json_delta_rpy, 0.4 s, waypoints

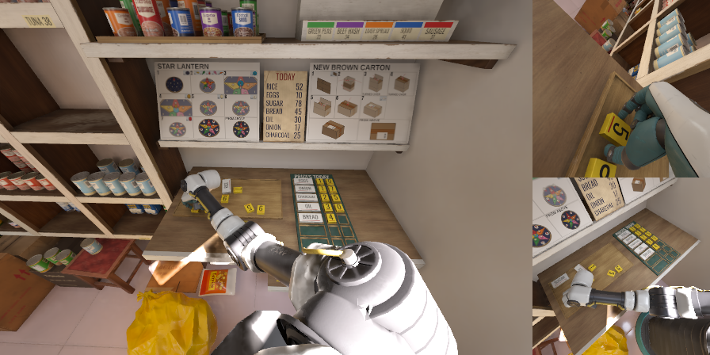R 663 -215 24, 12 -12 -98, 77 63 2, 26, tips 15 18 125, 15 75 126, 6 44 74, -10 40 66, -22 39 59. Base. Head -45 40. Camera 53 -63 660, 54 -54 -65, -71 -71 0

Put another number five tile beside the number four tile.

{"arm": {"position": {"x": 0.4, "y": 1.1, "z": 0.1}, "grip": 0.25, "thumb": {"thumb_x": 0.0, "thumb_y": 3.5, "thumb_z": 0.0}, "index": {"index_x": 0.0, "index_y": -2.5, "index_z": 0.0}, "middle": {"middle_x": 0.0, "middle_y": 0.2, "middle_z": -0.1}, "ring": {"ring_x": 0.0, "ring_y": -0.4, "ring_z": -0.4}, "little": {"little_x": 0.2, "little_y": 0.0, "little_z": 0.1}}, "base": {"forward": -0.1, "left": 0.1, "turn_left": 0.1}}
